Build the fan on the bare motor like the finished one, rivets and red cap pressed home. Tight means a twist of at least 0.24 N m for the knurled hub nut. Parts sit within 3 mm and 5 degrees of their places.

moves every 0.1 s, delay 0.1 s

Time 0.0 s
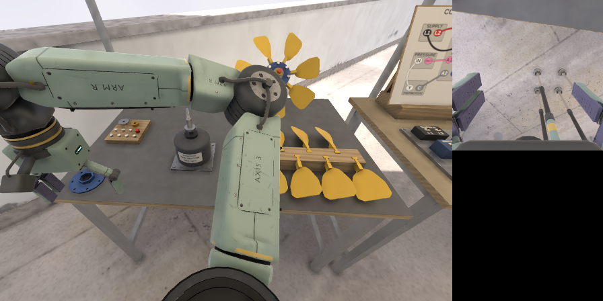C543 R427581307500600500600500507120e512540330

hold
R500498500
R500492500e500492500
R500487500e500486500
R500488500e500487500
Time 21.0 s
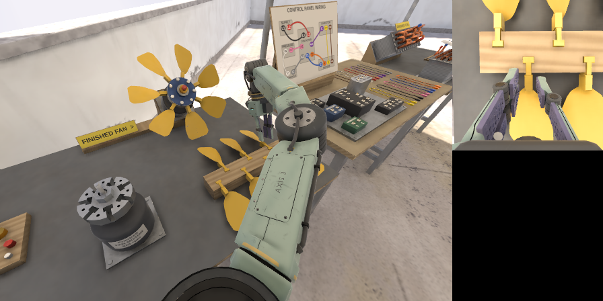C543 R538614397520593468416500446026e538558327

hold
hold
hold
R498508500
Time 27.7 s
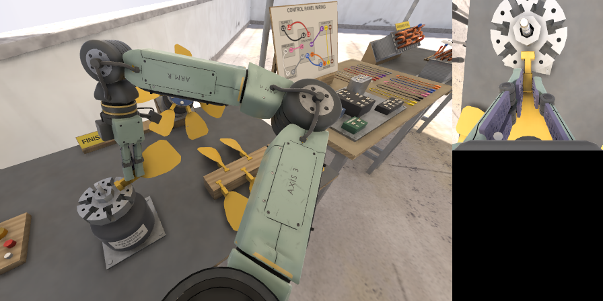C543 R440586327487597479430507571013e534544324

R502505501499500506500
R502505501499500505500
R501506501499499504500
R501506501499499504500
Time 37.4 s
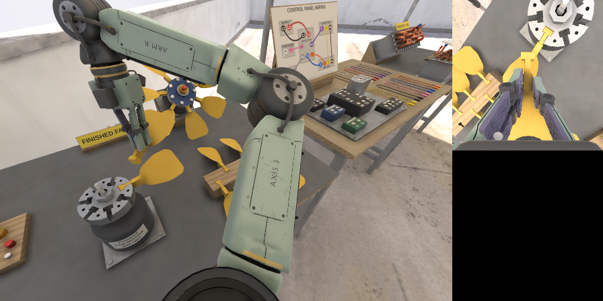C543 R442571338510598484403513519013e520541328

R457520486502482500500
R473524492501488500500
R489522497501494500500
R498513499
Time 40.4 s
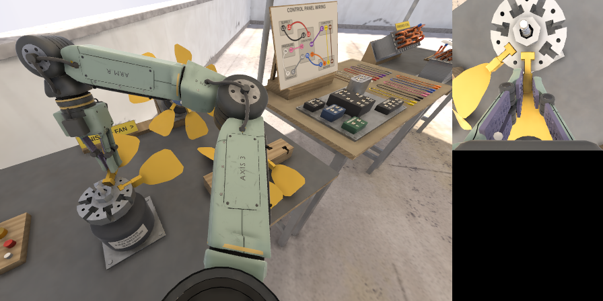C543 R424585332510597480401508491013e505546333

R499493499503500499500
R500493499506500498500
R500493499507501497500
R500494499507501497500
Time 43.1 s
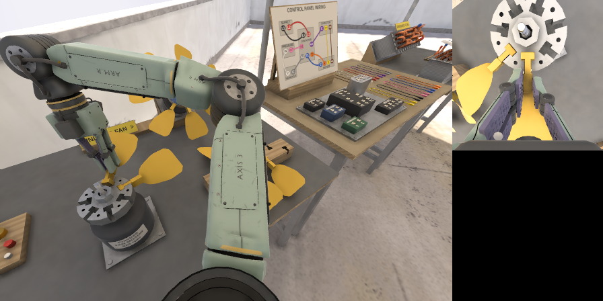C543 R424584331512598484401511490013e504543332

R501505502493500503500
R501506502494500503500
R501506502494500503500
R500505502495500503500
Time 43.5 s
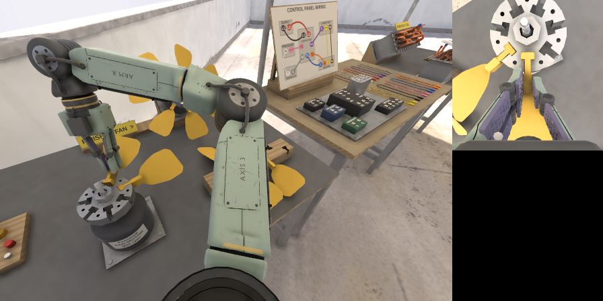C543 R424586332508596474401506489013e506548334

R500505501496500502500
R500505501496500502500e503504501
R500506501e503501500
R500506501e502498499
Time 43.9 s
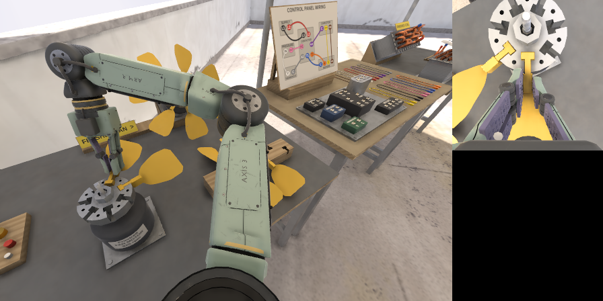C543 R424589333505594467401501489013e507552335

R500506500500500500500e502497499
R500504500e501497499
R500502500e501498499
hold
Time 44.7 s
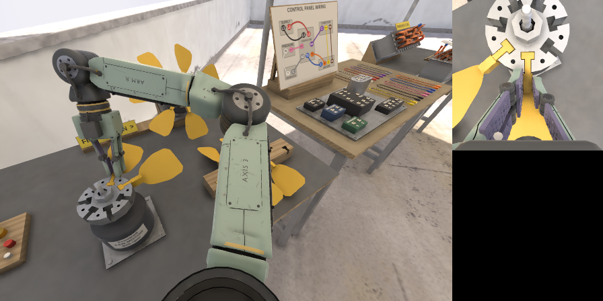C543 R424591333505594466401501489013e508550334

hold
hold
hold
hold
R501487501500500500503
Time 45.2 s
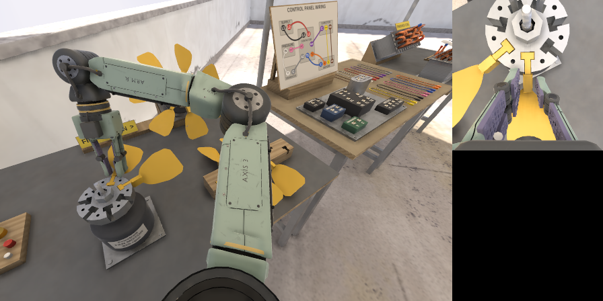C543 R424591333505594466401501489023e508550334

R505474503
R520469510500497500500
R536474519499495500500
R548485525499493500500
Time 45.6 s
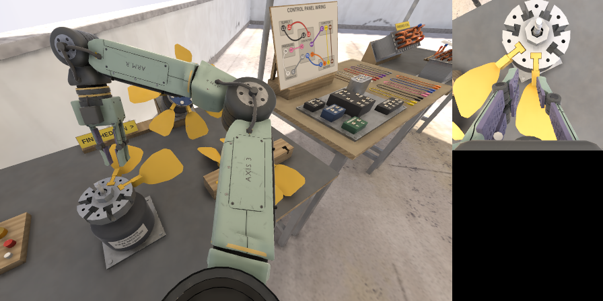C543 R430581336506594466401501486026e509547333

R552497527499492500500e533494491
R553507527499491500500e533495490
R553511527500490500500e531492487
R553515528500490499500e528498489
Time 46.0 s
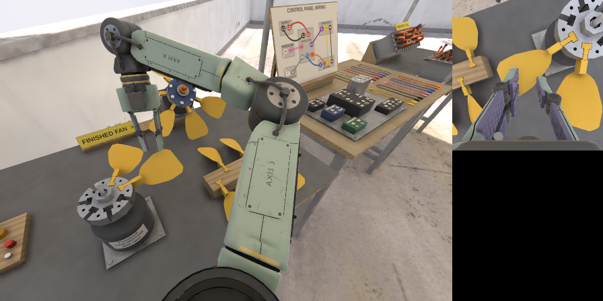C543 R452581347509593465403500475026e523545330

R551516527500490499500e524504492
R551520527499490499500e523507493
R550523526499490500500e521504492
R547528524499490500500e518499490
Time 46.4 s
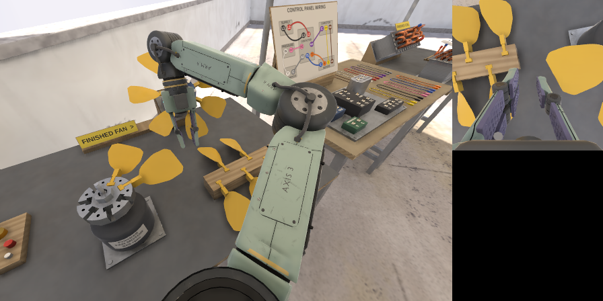C543 R474588359514593466408500461026e534546325

R544534522500491499500e516504493
R535540519501492499500e513508496
R527544515500493500500e509507498
R516540509500495500500e505508500
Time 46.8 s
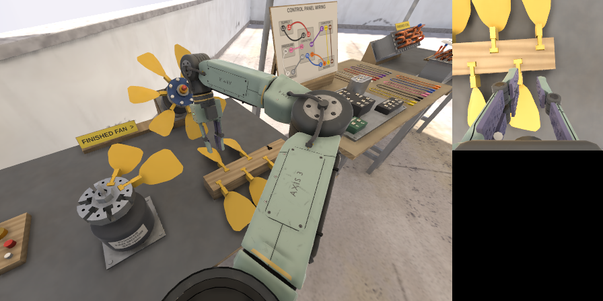C543 R491604368519593467414500450026e541548322

R507530504
R502516501501499500500
hold
hold
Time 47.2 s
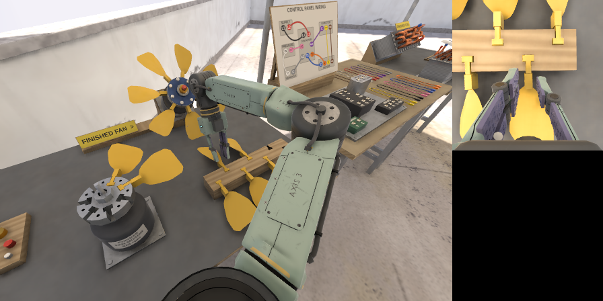C543 R494614369520593468415500447026e543552323

R499500500
hold
hold
R499508499500499500500
R498515499500498499500
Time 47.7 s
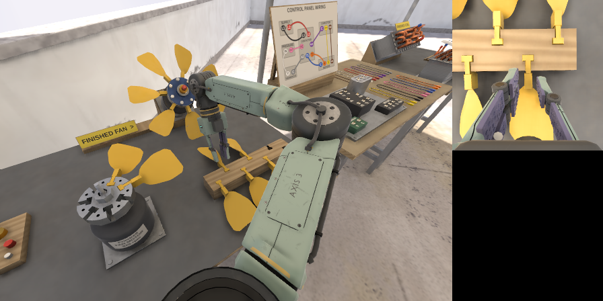C543 R494614369520593468415500447026e543552323

R498517500
R499513500
R500508500
hold
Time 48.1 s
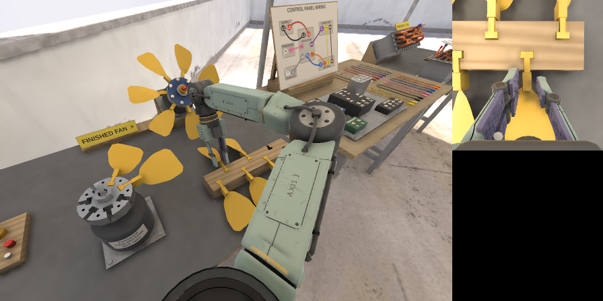C543 R493621369521592468416500445026e543555324

R500500500
R500500500500500500481
hold
hold
hold
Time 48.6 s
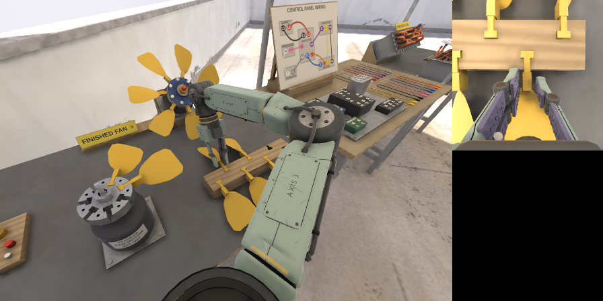C543 R493621369521593468416500445021e543555324

hold
R500500500
hold
hold
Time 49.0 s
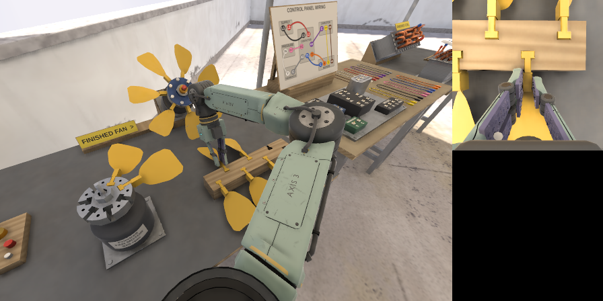C543 R493621369521592469417501445013e543555324

hold
hold
R500490500
R499478499
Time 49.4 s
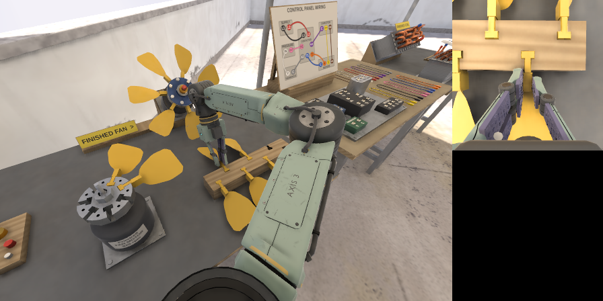C543 R493621369521592469417500445013e543555324

R495463497501499501500
R489454494502498501500
R479450488503496500500
R469453482503495500500
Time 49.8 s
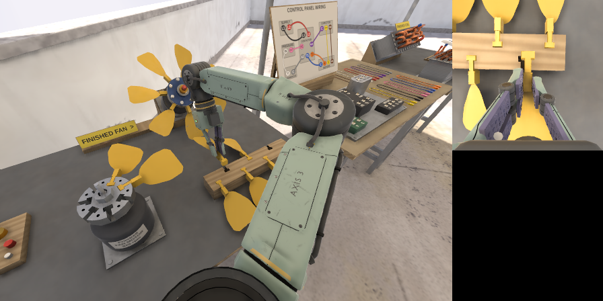C543 R490604367521594471418501443013e542548322

R460458478503494500500
R456464476504494501500
R454468474505493502500
R452471472505492502500
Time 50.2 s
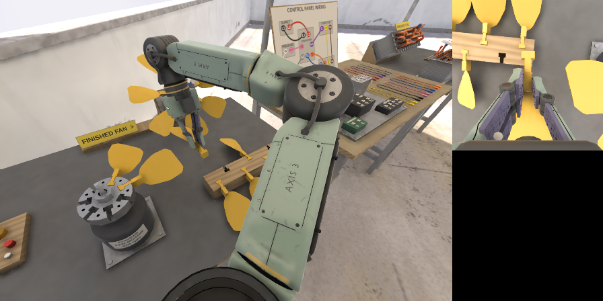C543 R473587358523595479423504436013e535537320

R451475472504492502500e474488504
R449477472505492502500e471498510
R448479471505492502500e468496509
R448480470505493502500e465490504
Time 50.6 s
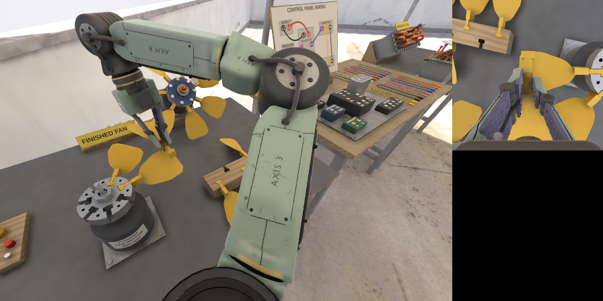C543 R452576345522597490431508428013e524532322

R449483471505493503500e462497507
R447486470505492503500e458502508
R446492470504493502500e455498504
R447498470504494502500e455495500
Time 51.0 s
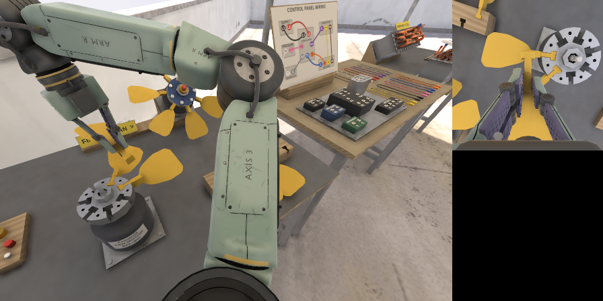C543 R429570333520598499440511421013e507530325

R454513473504495503500
R464527479503495503500
R480530489
R492524496
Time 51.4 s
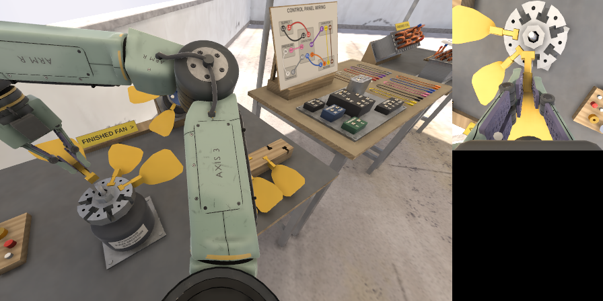C543 R411577322517598505445514417013e491530325

R499513500500500501500
R501504501
hold
hold
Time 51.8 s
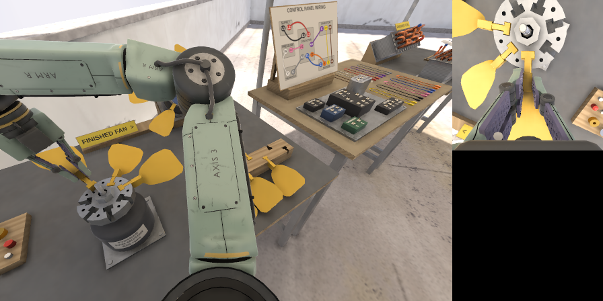C543 R411581322516598505445514417013e490533327

R500501500
R500503501
R500505501
R501505501499499501500
R501503499
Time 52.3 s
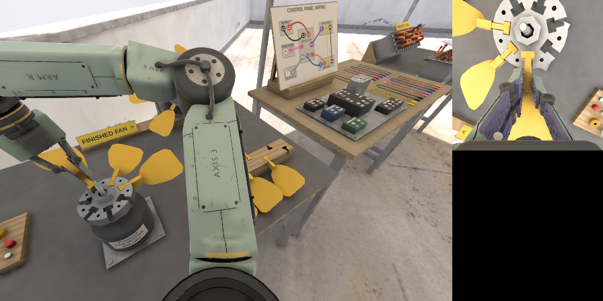C543 R410582322516598505445514417013e490533327

R501501498500500500500
hold
R500501498
R500502500498500499500
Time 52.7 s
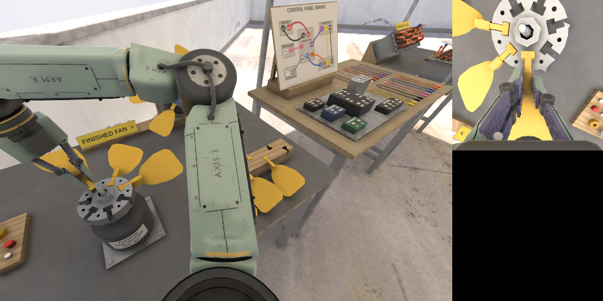C543 R411583322516599505446513417013e490533327

R500503501496499498500
R499504502494499497500
R499504502493499496500
R499505502493500496500
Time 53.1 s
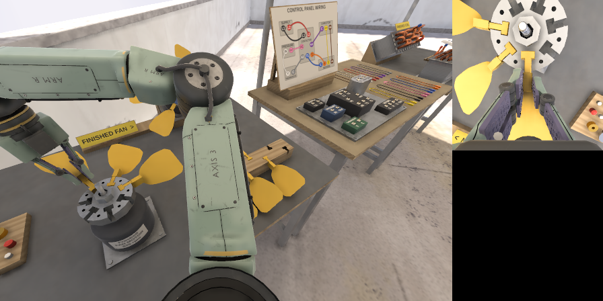C543 R410584322519598500447510416013e489535328

R499505502493500496500
R500500500501500500500
R501498499
hold
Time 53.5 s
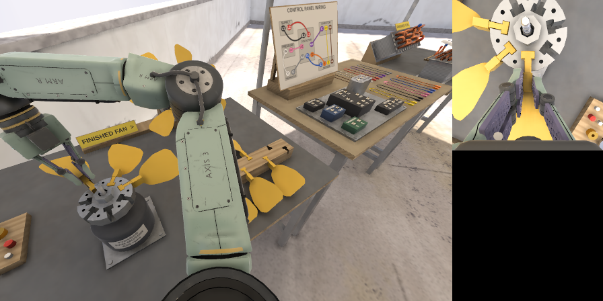C543 R410586323523597493448506415013e486538329

hold
hold
hold
R501498500
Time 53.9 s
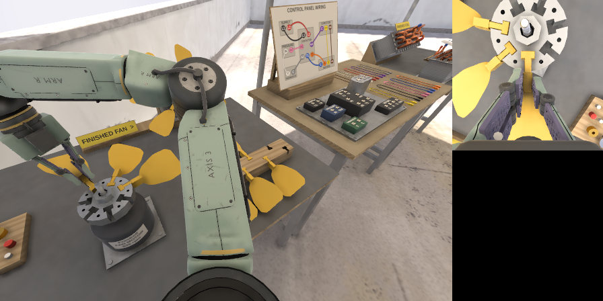C543 R410585323522598496447508415013e487537329

R501496500
R501493499503501502500
R501493499505501503500
R501493499507501504500
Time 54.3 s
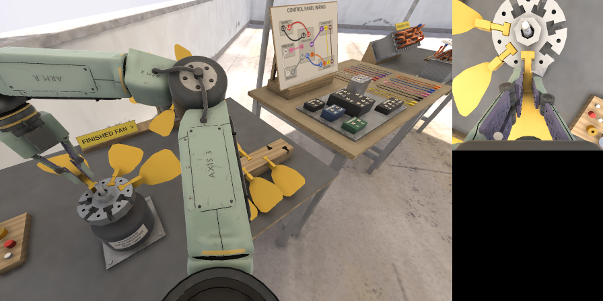C543 R410584322521598497447508416013e487536328

R500494499506500503500
R500496500504500502500
hold
R500500500
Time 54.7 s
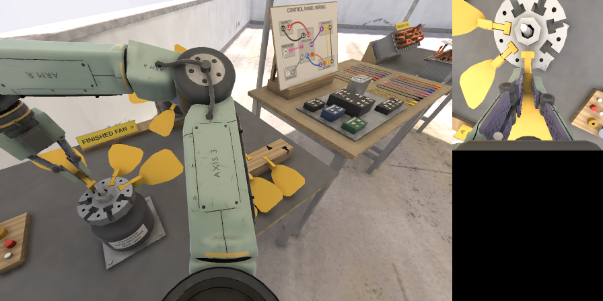C543 R411581322516599505446513417013e490533327

hold
hold
R500502500501500501500
R500505500e502507504
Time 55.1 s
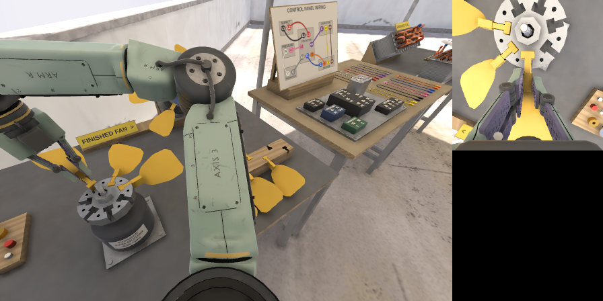C543 R411581322516599505446513417013e490533327

R501505500502500501500e502510506
R501504499501500501500e501510506
R501502498e500508504
R501501498
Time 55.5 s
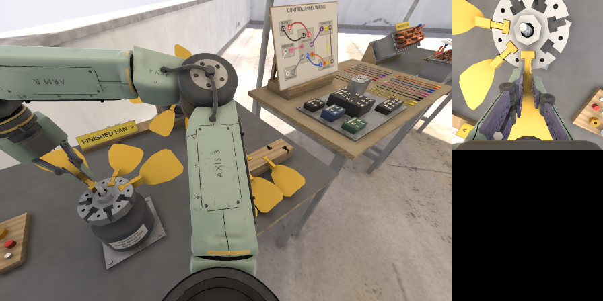C543 R411583322514599507446514417013e491536329

R500500498
R500501499498500499500
R499502500496500498500
R499504501494500497500
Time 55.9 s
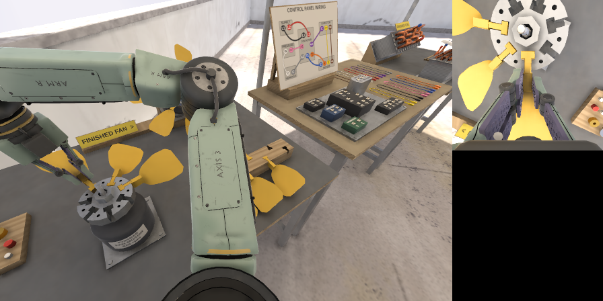C543 R411584322514599506446513417013e491537329

R499505502493500496500
R499505502493499496500
R499506502493499496500e493503501
R499505502494500496500e493502500
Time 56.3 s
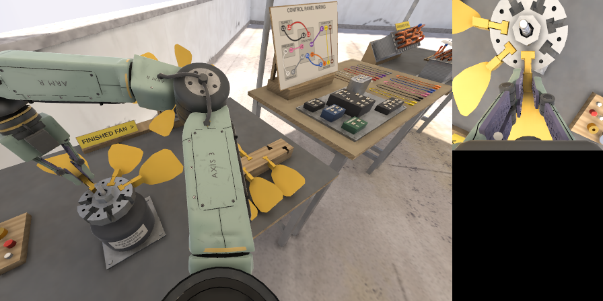C543 R410585322520598497447508416013e487540330

R499505502494500496500e493503500
R499506501494500497500e494505501
R499506501495500498500e495507502
R499505501496500498500
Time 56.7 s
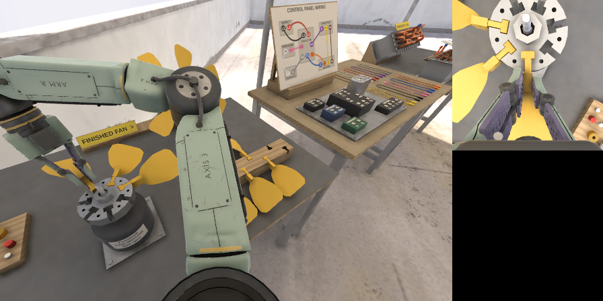C543 R410588323525596488448503415013e484541330

R499505501496500498500
R500505500
R500506500
R500506500
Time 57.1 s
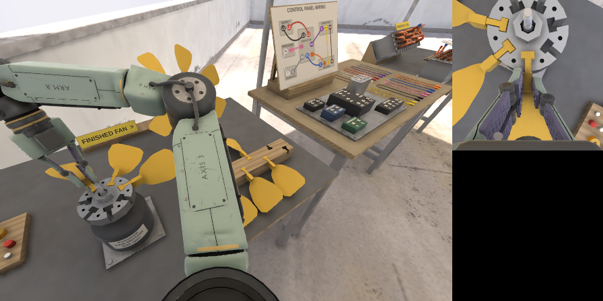C543 R410590324528595483448500415013e482544331

hold
hold
hold
hold
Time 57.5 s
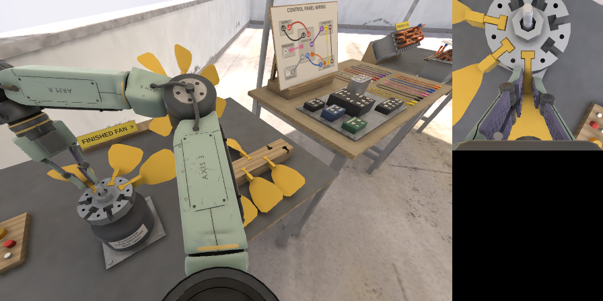C543 R410591324528595483448500415013e482545332

R500501500500500500510
hold
R500500500
hold
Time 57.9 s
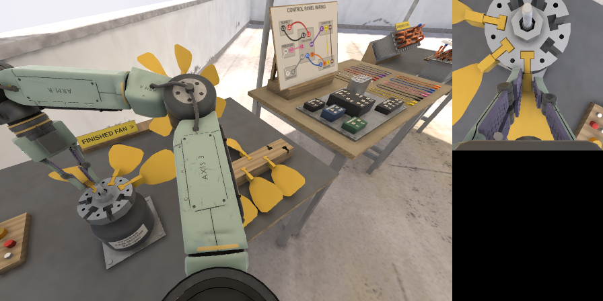C543 R409591324528595483448500415020e482545332

hold
hold
R502487501500500500503
R506474504
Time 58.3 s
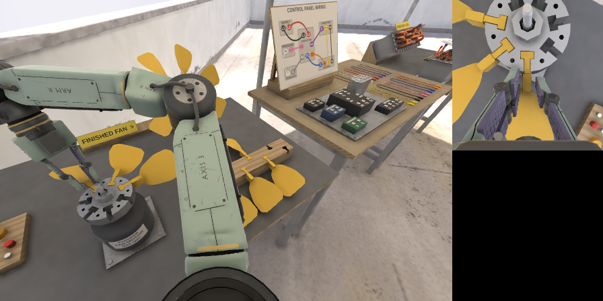C543 R410591324528595483448500415023e482545332

R520469512500502500500
R536473520500503500500
R548483527499504499500e543489499
R552492529499505499500e547491497
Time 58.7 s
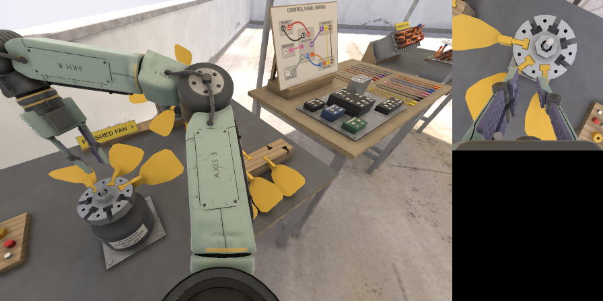C543 R420579330527595483445500416026e489540330

R554500530499506499500e548495496
R553504530499506499500e545499495
R554507531500506499500e543501494
R552509530500506499500e539503493
